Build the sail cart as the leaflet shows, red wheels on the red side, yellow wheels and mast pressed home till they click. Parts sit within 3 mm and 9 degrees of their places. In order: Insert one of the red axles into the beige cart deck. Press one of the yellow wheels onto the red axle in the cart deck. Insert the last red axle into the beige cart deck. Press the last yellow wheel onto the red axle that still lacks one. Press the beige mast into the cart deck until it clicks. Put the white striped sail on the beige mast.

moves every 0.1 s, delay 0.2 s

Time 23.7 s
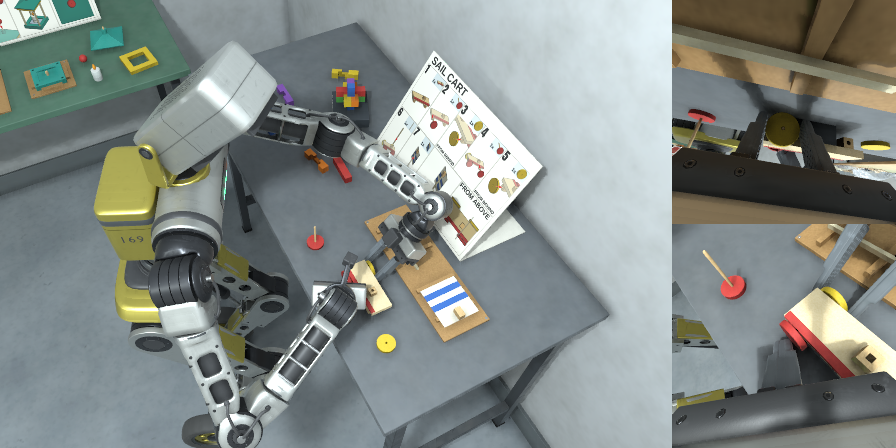C554 R504793420503574567600500495000e456782337 L522793430440574470544500410040e499746491

hold
R490490499501500499514 L500500500500500500516
R481480502503500499532 L501498500
R479479517509500500500 L504486502
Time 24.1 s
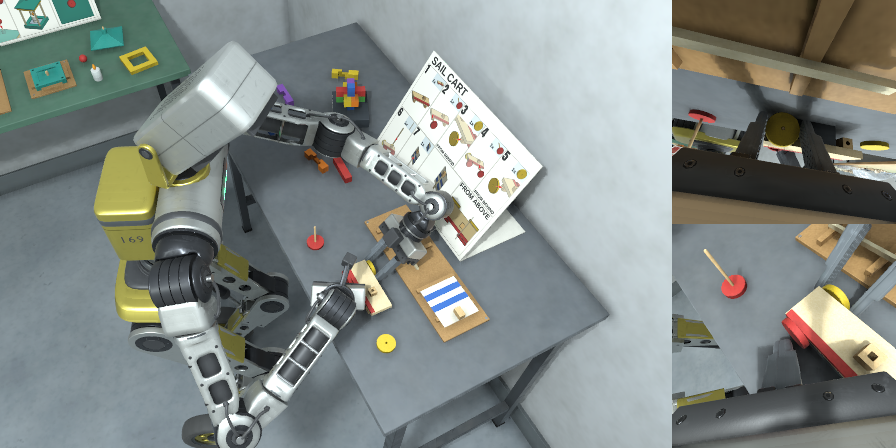C554 R503793420503574567600500495000e455781337 L522793430440574470544500410040e499746491

R481484534515500500529 L508473504
R484487542517500499500 L509471506500500499500
R487491542517500498506e484519526 L508475507499502496500
R487500536512500499500e482516524 L506484507498505491500
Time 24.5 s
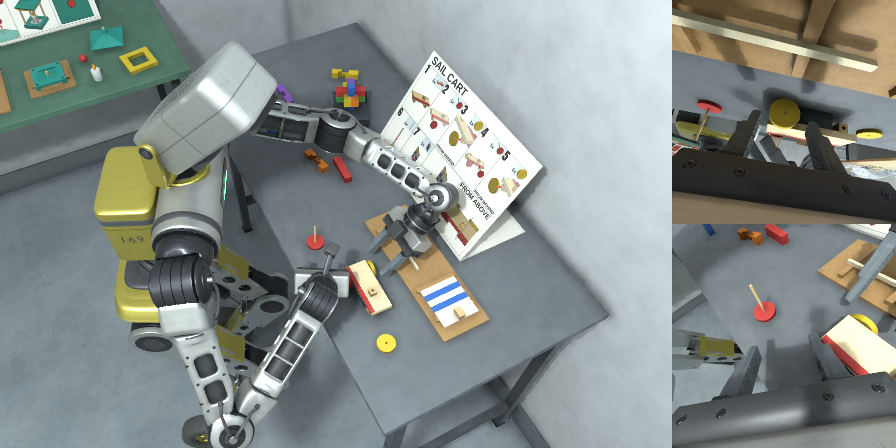C554 R494785430504563578600500495061e451784338 L525786431440574470544500410056e500742491

R486508526506500500500e484511517 L504493506498508487500
R491508514 L503498506498510485500
R497503504501500500500 L503499506498510485503
L503498506498509484500
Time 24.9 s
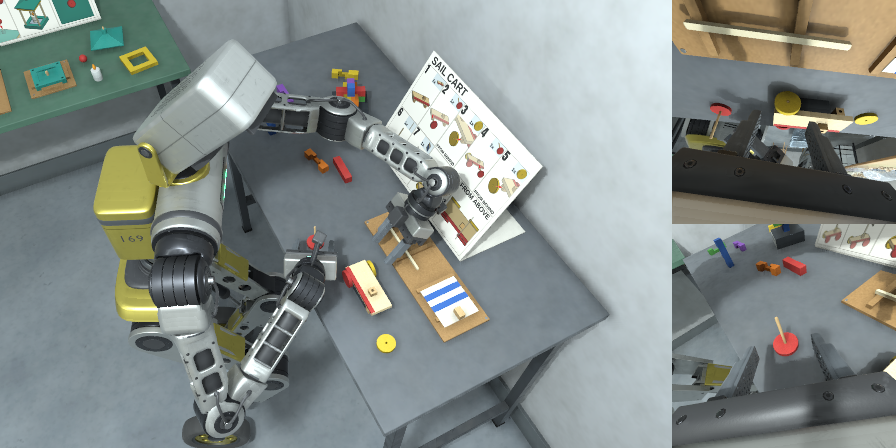C554 R489785443505551586600500495067e445790347 L527780434447581473537493407056e501737496

L503498506497509484500
L503498506497509485500
L503498506498509485500
L503497506498509484500
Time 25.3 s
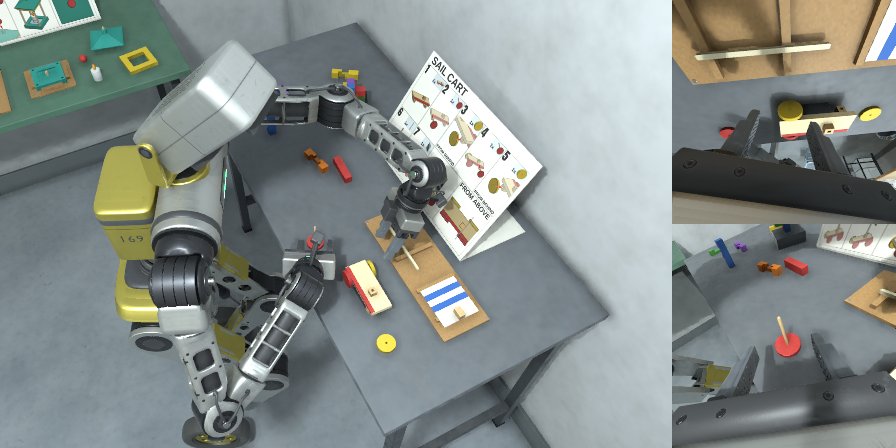C554 R488785444505550587600500495067e444791348 L528779436465590476520483404059e501735504

L503497506498509484500
L504497506498509485500
L504497506498510485503
L503497506497509484500
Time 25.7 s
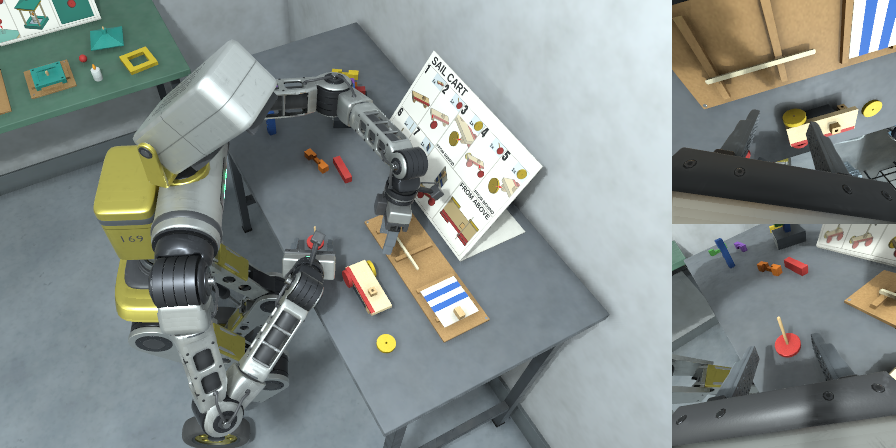C554 R488785444505550587600500495067e444791348 L530778439486596477500477403059e499733512

L503496506497509484500
L503496505498509485500
L503496505498509485500
L503496505498510485500
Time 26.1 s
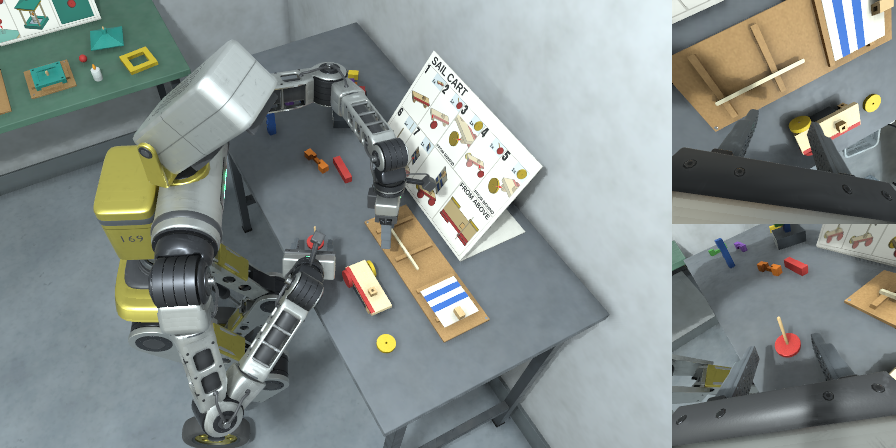C554 R488785444505550587600500495067e444791348 L531776442506596474480476405062e496733519

L503496505497509485500
L503496505497509484500
L503495505498509484503
L502495505498509485500
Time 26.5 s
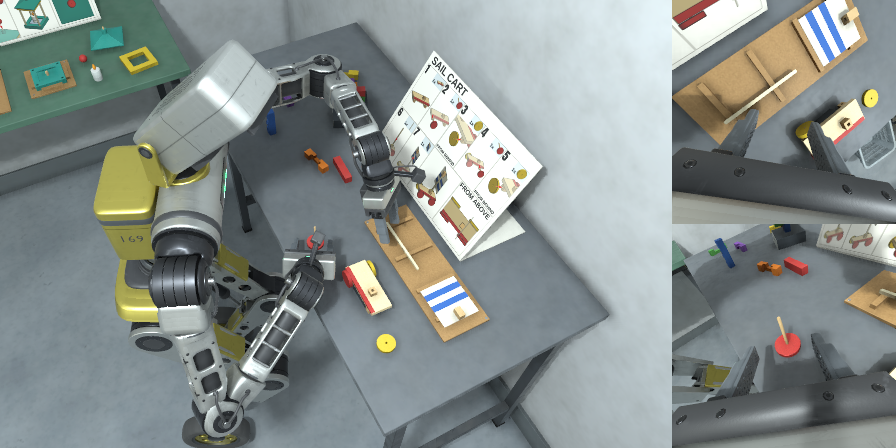C554 R488785444505550587600500495067e444791348 L532775444522593470464479409062e493733527

L502495505498509485500
L502495505497510484500
L502495504497510484500
L502495504498509485500
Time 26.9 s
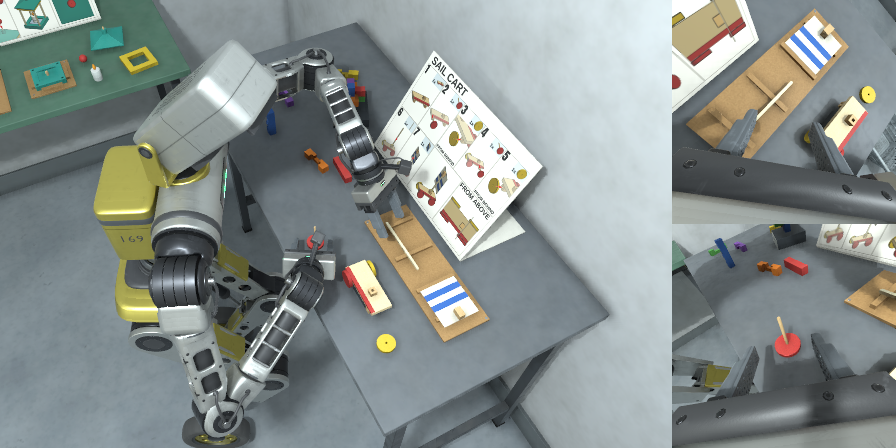C554 R488785444505550587600500495067e444791348 L533772446539584463447487416065e488734534

L502495504498508486500
L501497502498505491500
L500499501
hold
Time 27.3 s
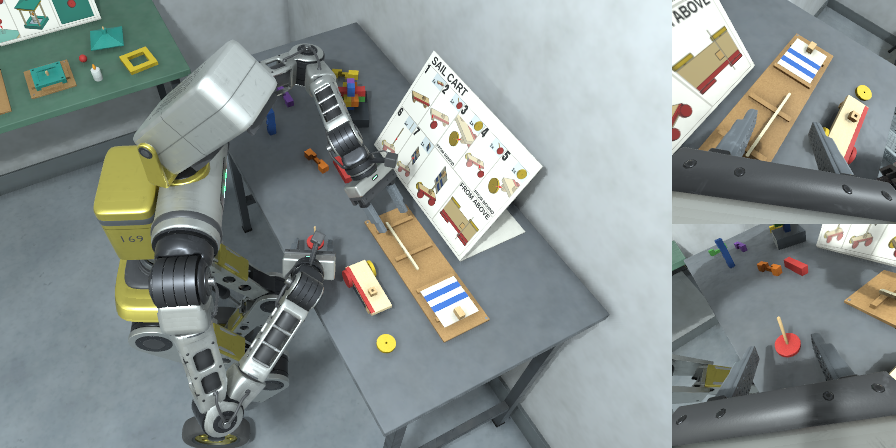C554 R488785444505550587600500495067e444791348 L534770448552571453434499425065e482736541

L500500500500500500500
R500502501
R501508507
R501513514
R501514515
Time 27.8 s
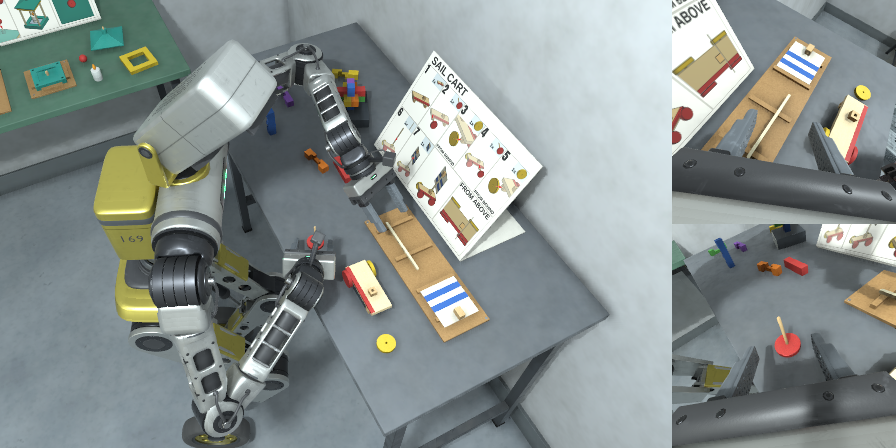C554 R488786444505550587600500495067e444791348 L534770448553571453433500426065e481737542

R501513513
R501512510
R500510508
R500507504
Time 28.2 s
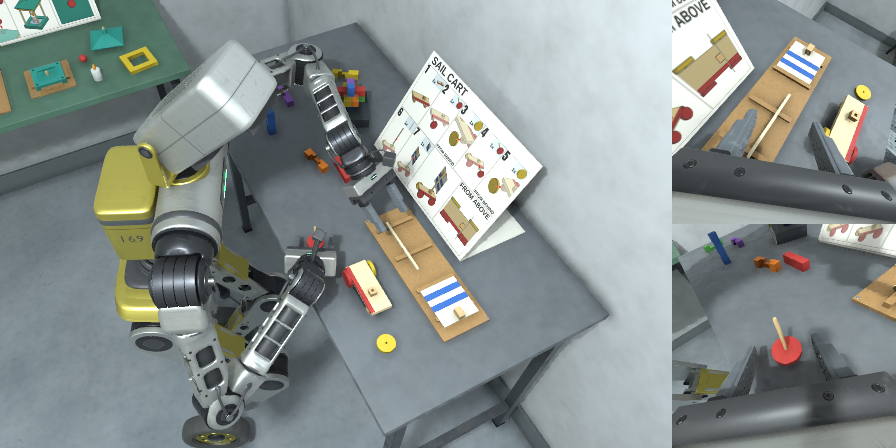C554 R489792450504550587600500495067e443793352 L534770448553571453433500425065e481737542

hold
R500501500
R500500500500500500460
R500500500500500500460
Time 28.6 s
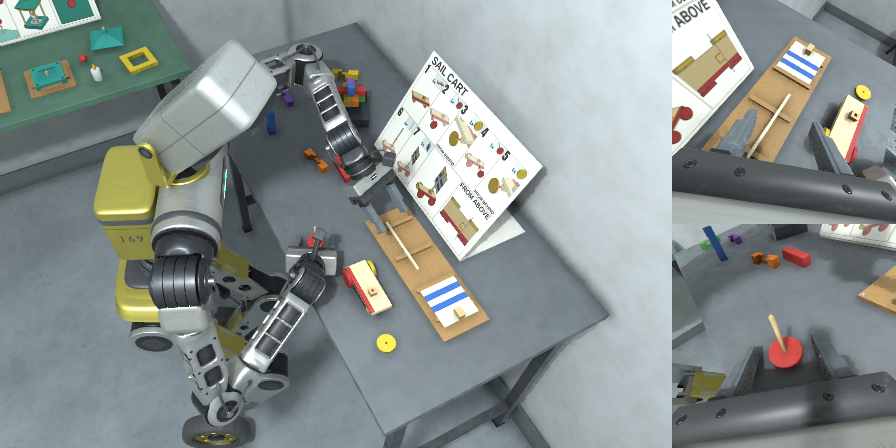C554 R489795452505550587600500495067e443794354 L534770448553571453433500425065e481737542

R500500500500499500460
R500500500500500500490
R500500500500500500490
R500500500500500500490
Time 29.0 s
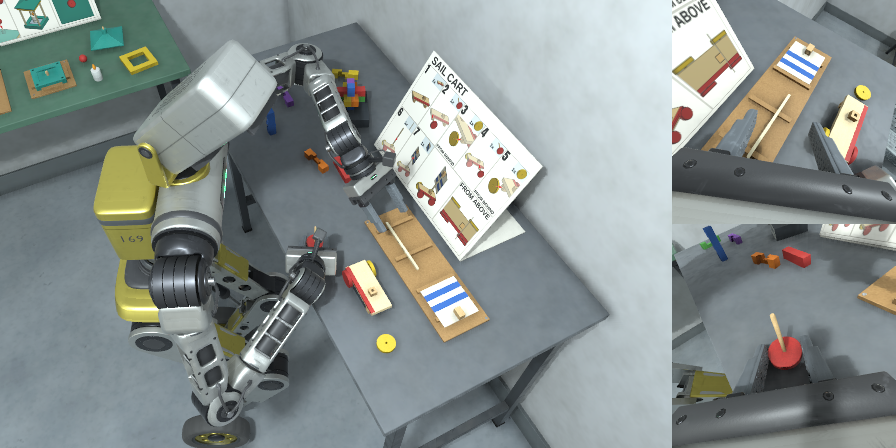C554 R489795452504550587600500495041e443794354 L534770448553571453433500426065e481737542

hold
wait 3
R500485499
R501472497499500500500
R504474492496502502500
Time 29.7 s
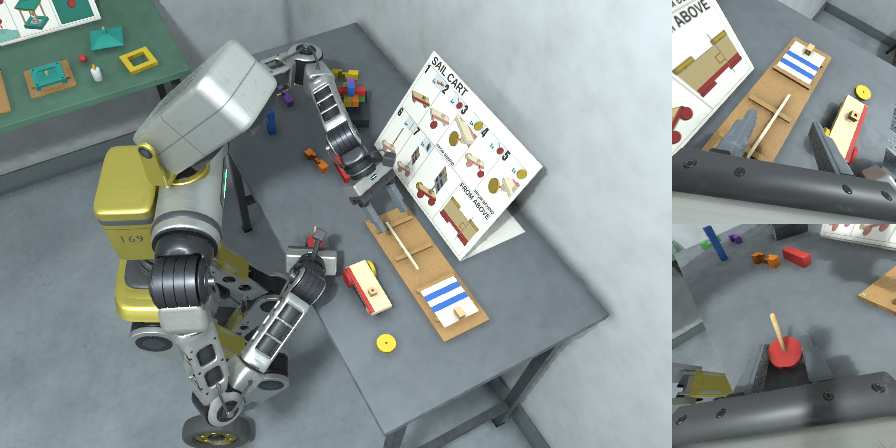C554 R489795452504550587600500495040e443794354 L534770448553571453433500426065e481737542

R507485488492505505500
R509492487488507508500
R511496486486508509500
R510496484486508509500e526495509
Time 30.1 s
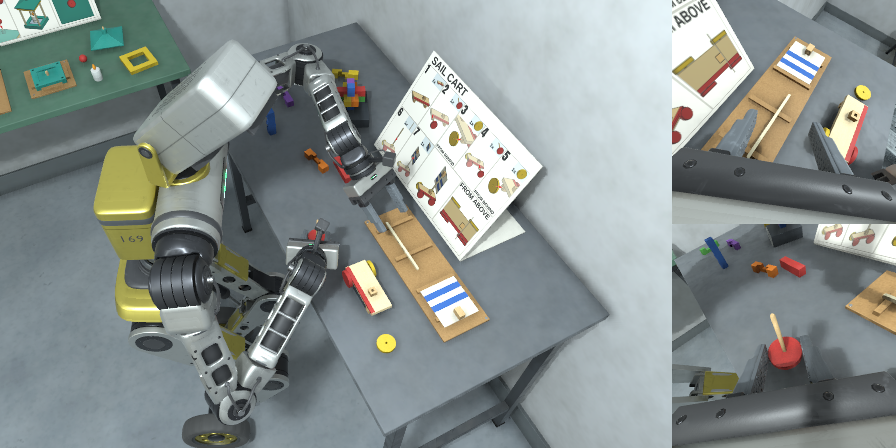C554 R490785449505554584600502493040e450793354 L534770448553571453433500425065e481737542

R508496482486508509500
R506495480486509509500e528489502
R504495479485509510500e532481492
R500495477485508510500e533475485
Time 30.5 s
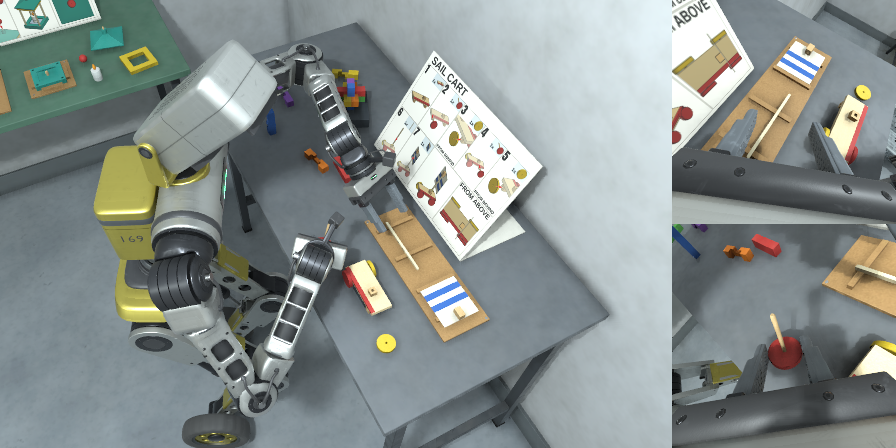C554 R495783443507570571597512479040e462790358 L534770448553571453433500425065e481737542

R499495476486508509500e530472482
R500497477486508509500e528470482
R502498478486508510500e526469485
R503499479486509510500e523469487
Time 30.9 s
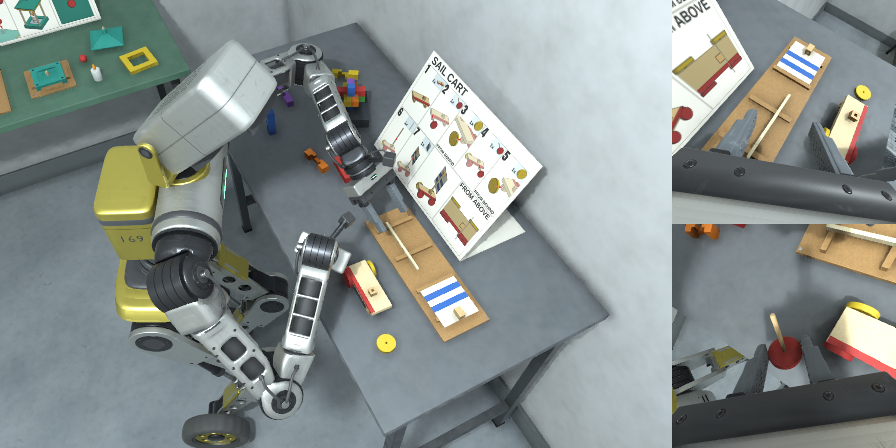C554 R496781433504585553591519463040e475780352 L534770448553571453433500425065e481737542

R504500479486509510500e520469488
R505501478486508509500e516469488
R504502478485508509500e514470490
R504502479485508509500e513471492
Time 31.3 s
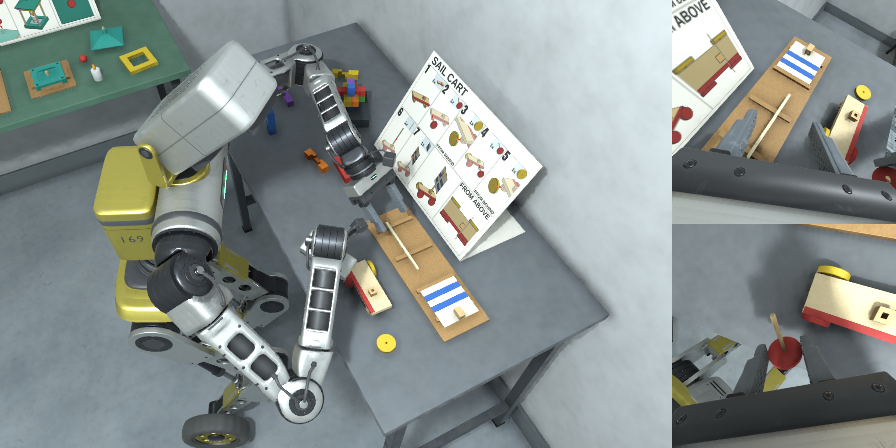C554 R497780422496595531581521445040e485767346 L534770448553571453433500425065e481737542

R504503479486508509500e511472492
R504504479486509510500e509474493
R504504479486509510500e508475495
R503504479486508509500e507476496
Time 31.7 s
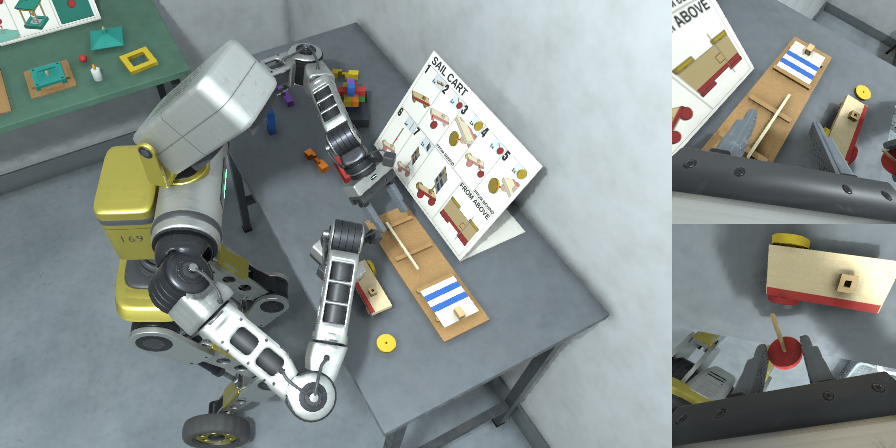C554 R499781414487598513572518433040e491754342 L534770448553571453433500425065e481737542

R503505479486508509500e507477498
R504505480486508509500e507478500
R504505481486508509500e507479502
R503506483487508508500e506485504
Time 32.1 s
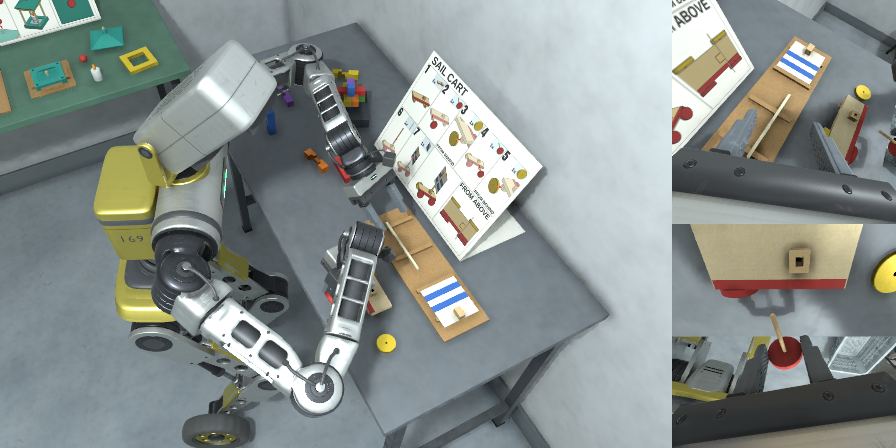C554 R500783405473596494560512421040e494743341 L534770448553571453433500425065e481737542

R503509486488507507500e506489506
R505516492493504504500e505491505
R506520497e503497504
R503514500e501501502
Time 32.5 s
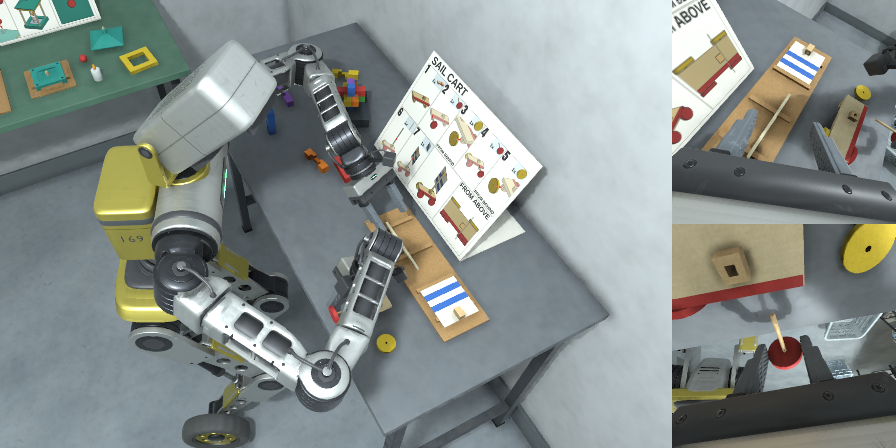C554 R502786396458588478547501412040e497736342 L534770448553571453433500425065e481737542

R501505500e500500500
R500501500e500500500
Re500500500
hold
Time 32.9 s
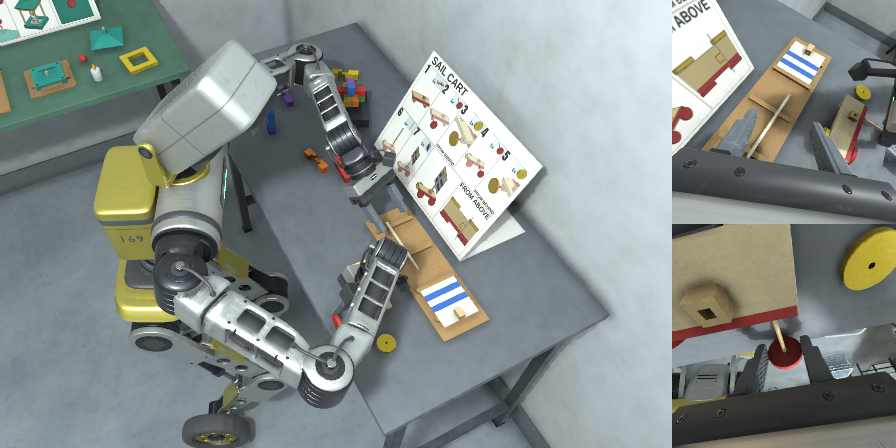C554 R504792395457587477546499411040e498736343 L534770448553571453433500425065e481737542

hold
R502500501
R503501502e503493503
R504501502e503492503
R504500502500501500500e503494504
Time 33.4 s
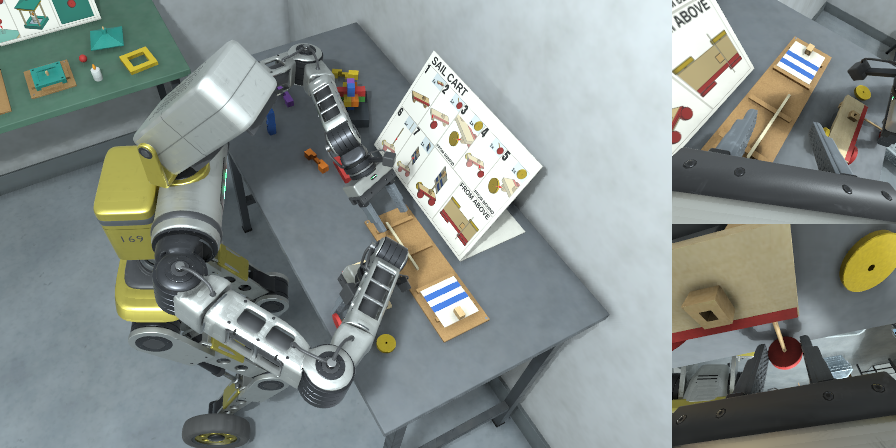C554 R504792396457587477546500411040e498736343 L534770448553571453433500425065e481737542

R504500502e502497503
R504500502e502498503
R503500502
R503500501
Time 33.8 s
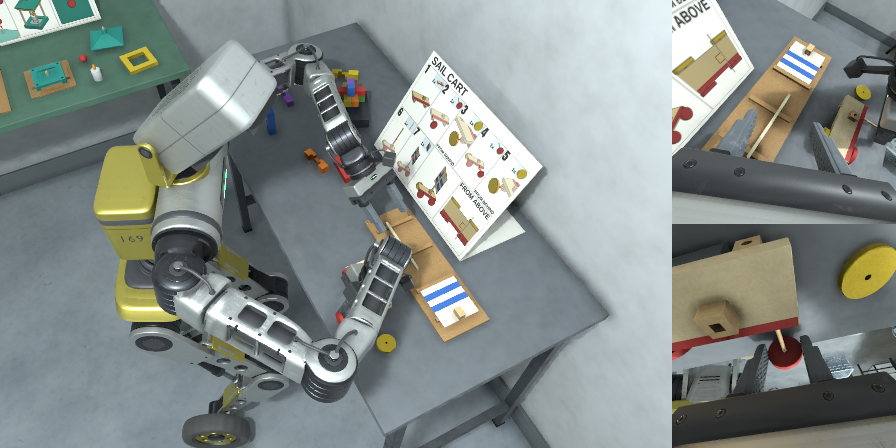C554 R506792397457587477546499411040e499733345 L534770448553571453433500425065e481737542

R502500501
hold
hold
hold
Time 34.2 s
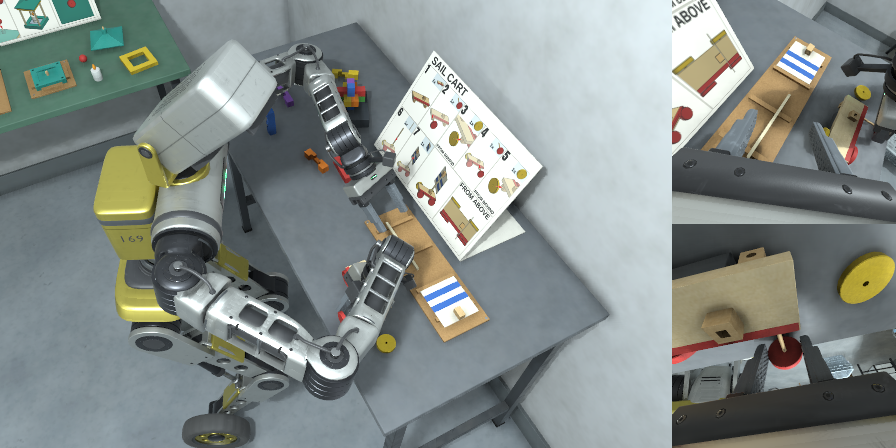C554 R507792397457587477546499411040e499733346 L534770448553571453433500425065e481737542

R504500501
R508500503e504495506
R509500504e505492508
R509500505e504493507
R509500504e504497508
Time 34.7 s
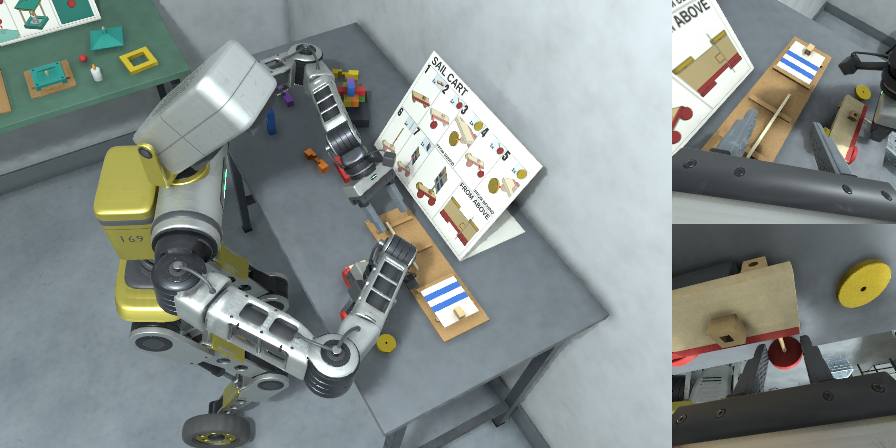C554 R508793398457587477546500411040e500732347 L534770448553571453433500425065e481737542

R508500504e503498506
R505500502
hold
hold
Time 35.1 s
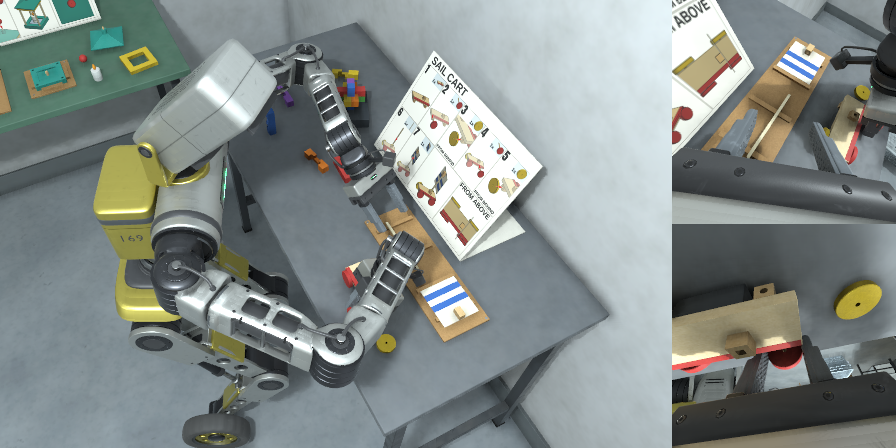C554 R512793400457587477545500411040e502730350 L534770448553571453433500425065e481737542

hold
hold
hold
R500500500500500500516
hold
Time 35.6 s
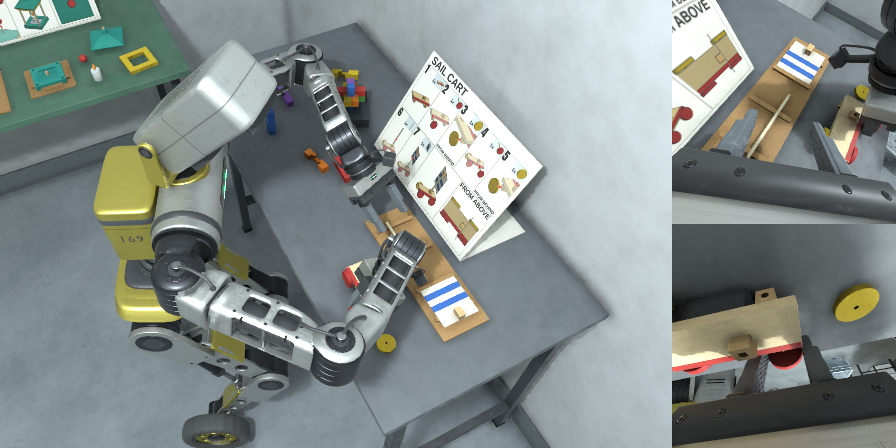C554 R513792400457587477546499411040e502730351 L534770448553571453433500426065e481737542

hold
hold
R499498500
R499485500
R499471499e500477497
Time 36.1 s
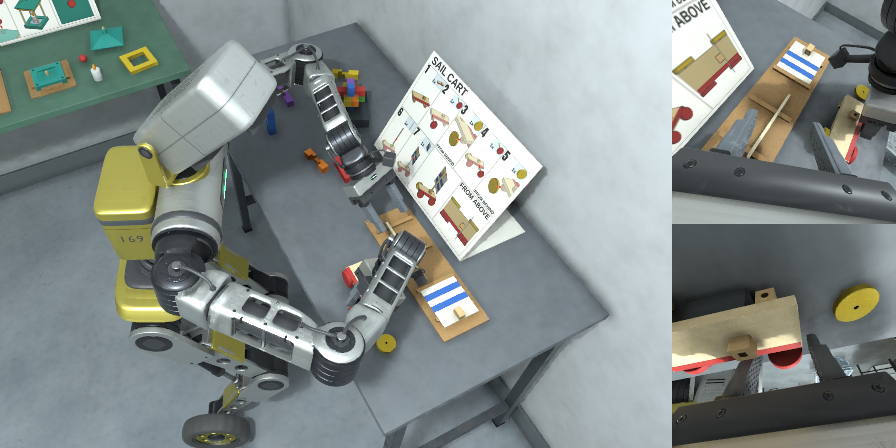C554 R513792400457587477546499411056e502730351 L534770448553571453433500425065e481737542

R499466498e498470496
R499469497502499498500e496468495
R501481498506497493500
R503492500509496488503
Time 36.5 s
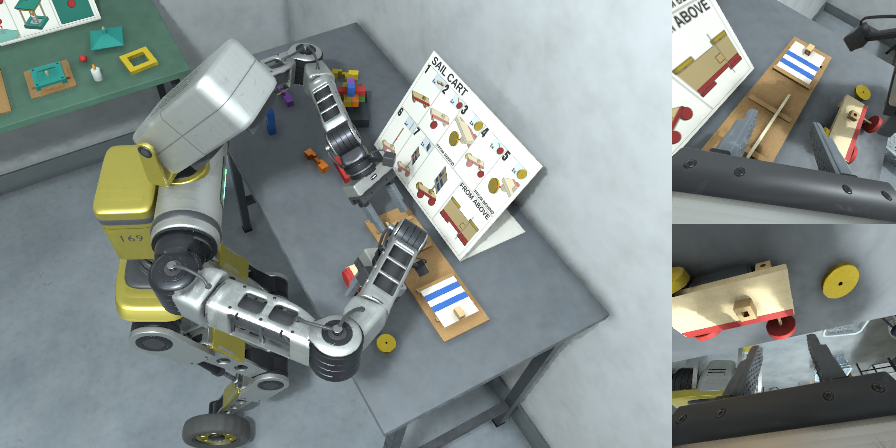C554 R512781399458588478546500411056e502722350 L534770448553571453433500425065e481737542

R504498500510496486500
R504498500511496485500
R504498501512496485500
R504497501511495486500
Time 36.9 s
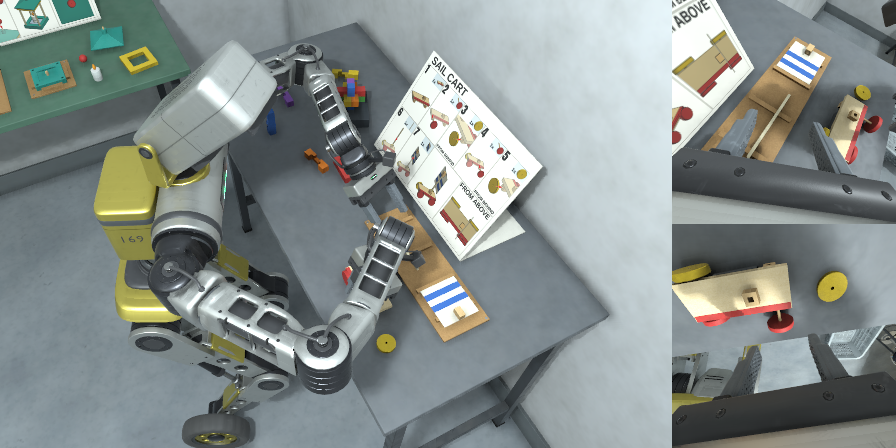C554 R513777399472595486550502414059e497716342 L534770448553571453433500426065e481737542

R504497500511495486500
R504497500511496485503
R504497500511496485500
R504496500511495486500
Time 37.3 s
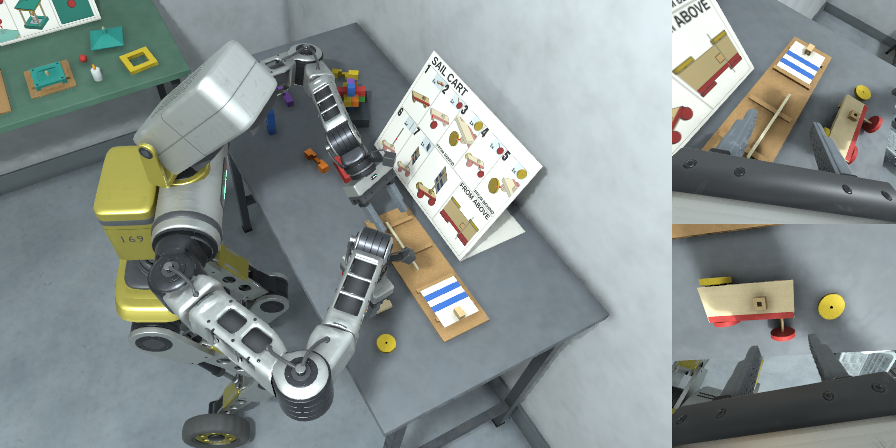C554 R515776399494600502557505418059e490716332 L534770448553571453433500426065e481737542

R504496500511495486500
R504496500512496486500
R504495500512496485500
R504495500511495485503
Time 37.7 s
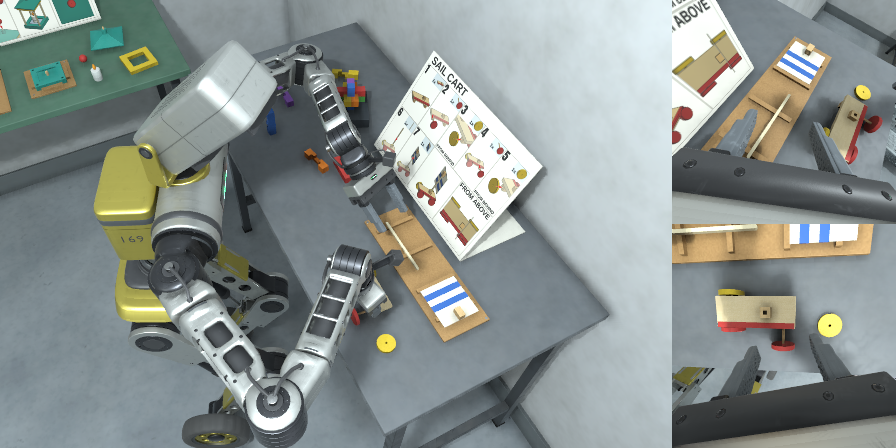C554 R517774400518596522565505424062e480719322 L534770448553571453433500426065e481737542

R503495500511495486500
R503495500511496486500
R503494500511496485500
R502494500510496486500
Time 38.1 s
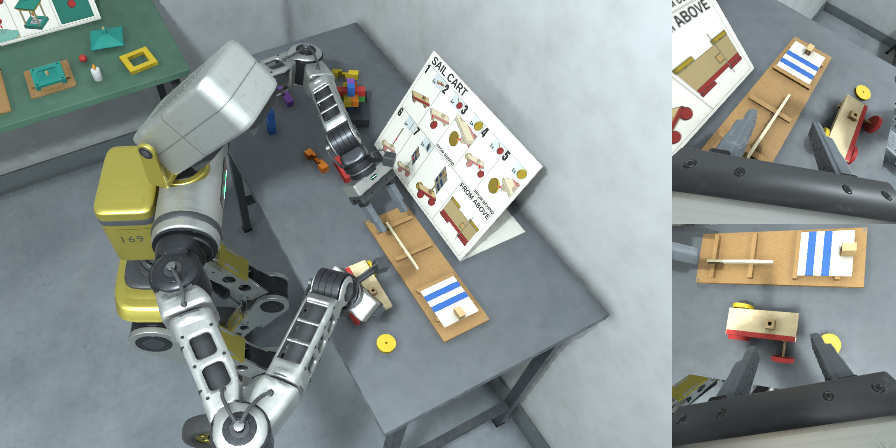C554 R518772400536585540571503430065e468723314 L534770448553571453433500426065e481737542

R501496500507497492500
hold
R501501500500500500500 L501500500
R500501500
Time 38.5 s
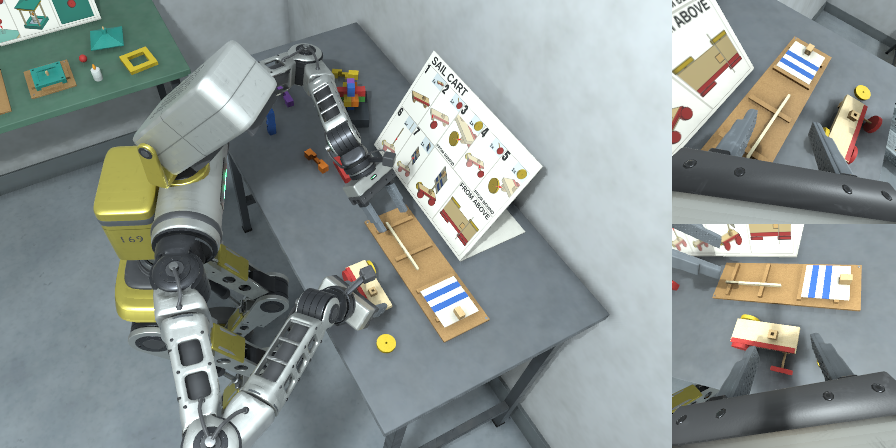C554 R519770400546572552575500433065e457725310 L534770448553571453433500426065e481737542

hold
hold
B498500492
B495500477
B492500460
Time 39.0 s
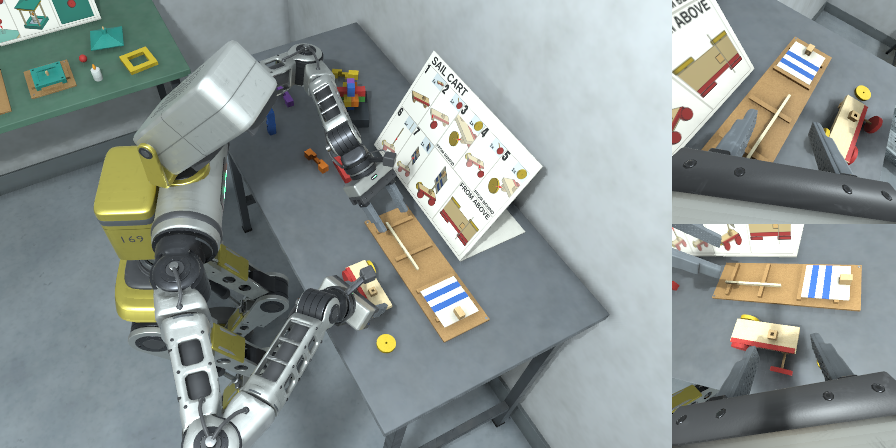C554 R519770400546573551574500433065e457725310 L534770448553571453433500426065e481737542

L499500499 B489500447
R500500499 L499500499 B487501438
R499500499 L499500499 B486501433
B486501432
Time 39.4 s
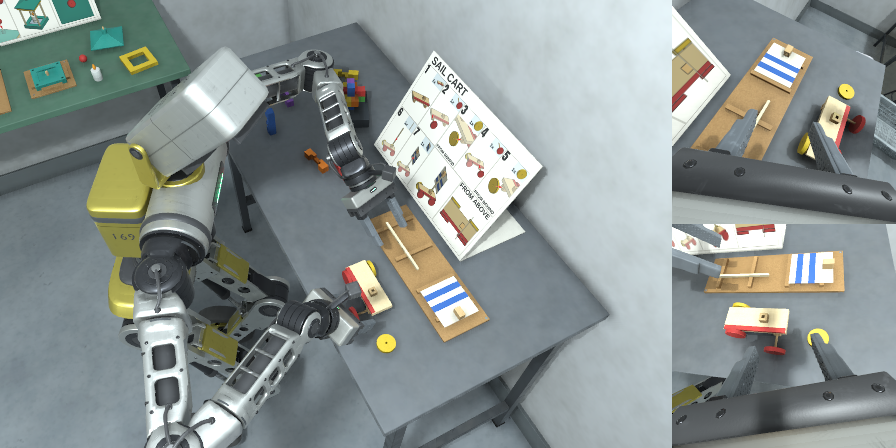C554 R512770389551573546567500426065e440725306 L532770435547571447426500433065e489737534

B487501436
B488501444
B491500456
B494500470
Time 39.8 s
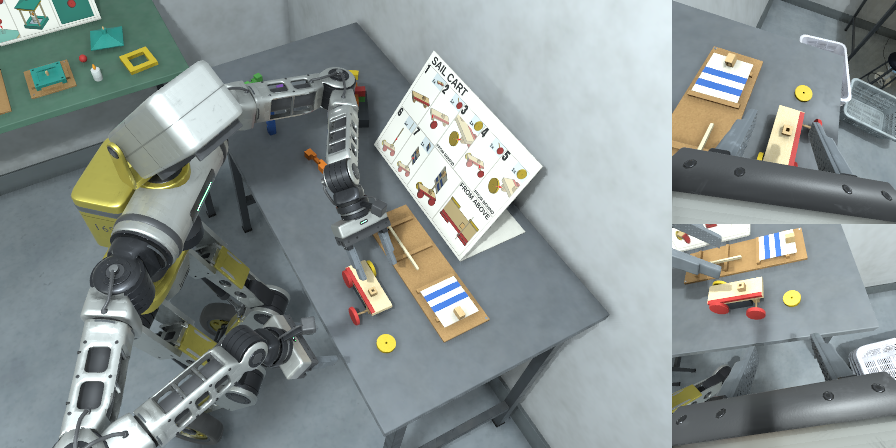C554 R496770373559573536552500415065e407725305 L524770415537571440415500448065e502737518

R501500500 L501500500 B497500486
R502500501 L501500502
hold
L500500500
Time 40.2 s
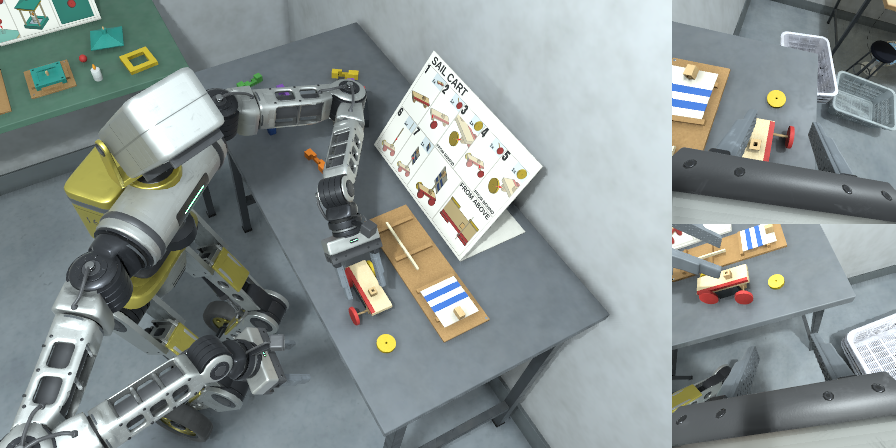C554 R484770364563572529542500409065e391725307 L517770402530571436409500458065e507737509

hold
hold
hold
R507508485 L501502495500492499500
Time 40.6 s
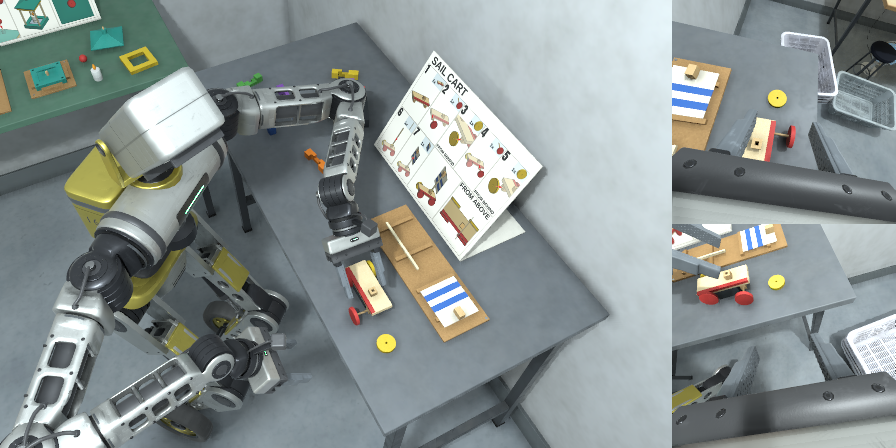C554 R485770364562573529542500409065e392725306 L518770403530571436409500458065e506737510

R513516471500500499500 L502504491499485499500
R515520465501500499500 L502505489499482499500
R515519466501500499500 L502505490499481498500
R516518465500500498500 L502504490499481498500
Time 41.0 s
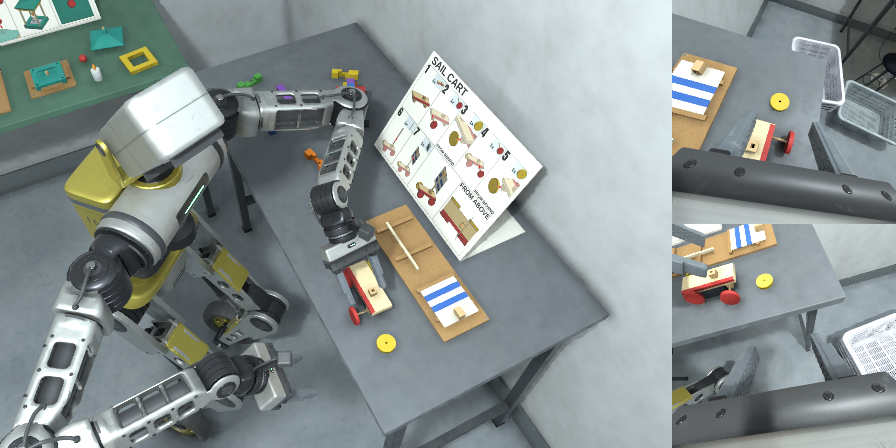C554 R488773358563572529542500409065e391726307 L518771401537570439414500448065e508739506

R514517468 L502504490499482498500
R509511480500500499500 L502505490499482498500
L501505491499482498500
R500500499 L501504491499482498500e499501466
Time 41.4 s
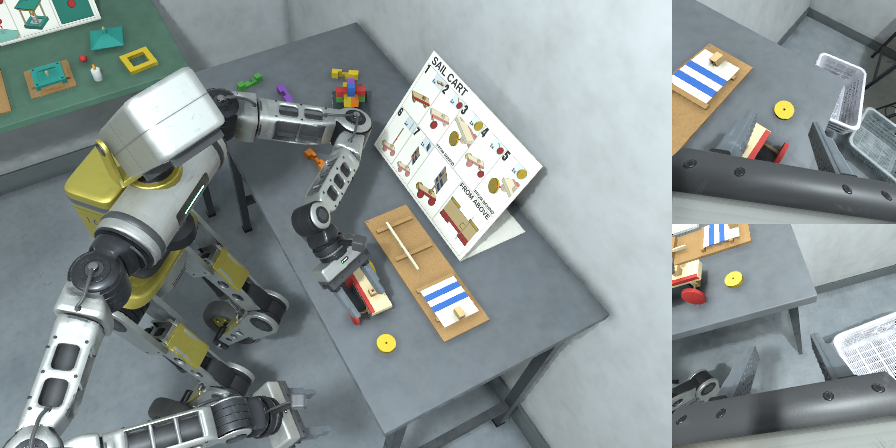C554 R495782342564571530542500409065e392728307 L519773396556568453435501424065e509743492

L501504491500482499500e499495465
L501503491500481498500e498492464
L500504491499482498500e496491465
L500504491499482498500e494491466
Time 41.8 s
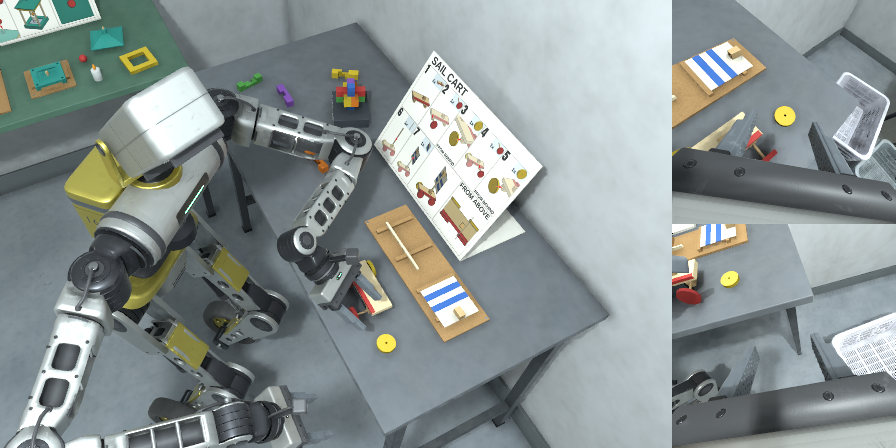C554 R495782342564571530542500409065e392728307 L520775392569566470458502409065e509744477

L500505492499482499500e492491466
L500504492499482499500e491490468
L501504494499482498500e490491470
L501504495499482498500e489491472
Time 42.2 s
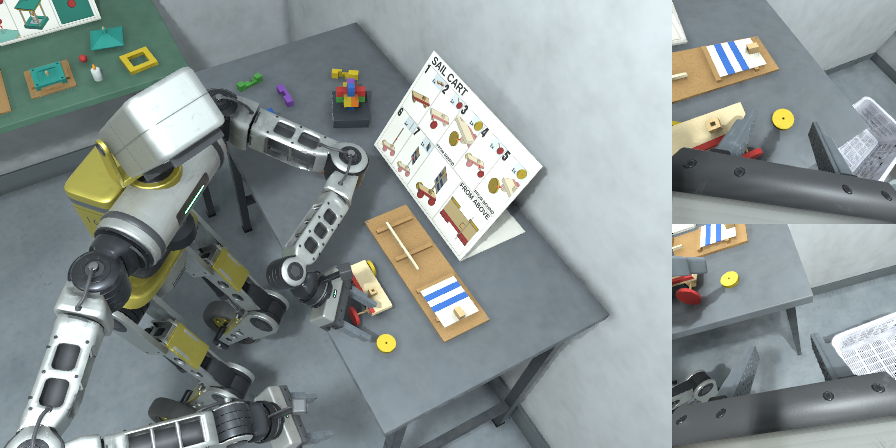C554 R495782342564571530542499409065e392728306 L520777389576564486481501402065e507740462

L501507496499483499500e488492473
L504514495500489499500e491493482
L508521494500496500500e494494488
L506515496500499500500e497496494
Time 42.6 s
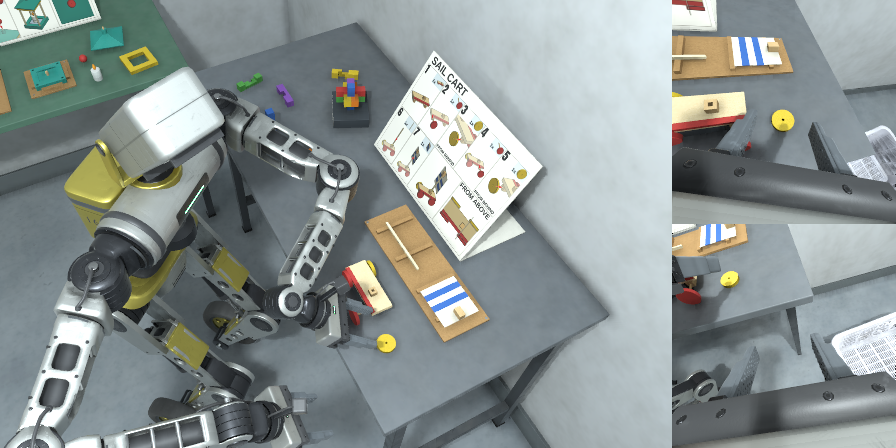C554 R495782342564571530542500409065e392728306 L521780386578562508511500401065e502736450

L502505499
hold
hold
L507508501e501499502
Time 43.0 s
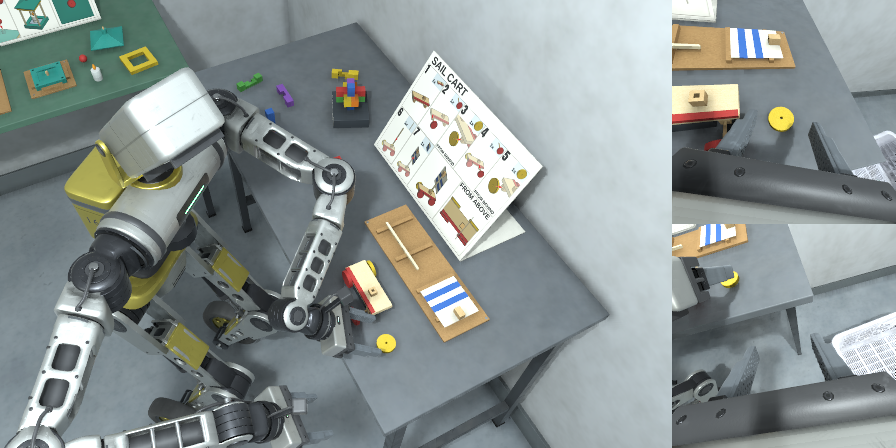C554 R495782342564571530542500409065e392728306 L523785385578561510513500401065e500735446

L514516501e501498502
L515518502e501498502
L511515501e500503501
L509513501
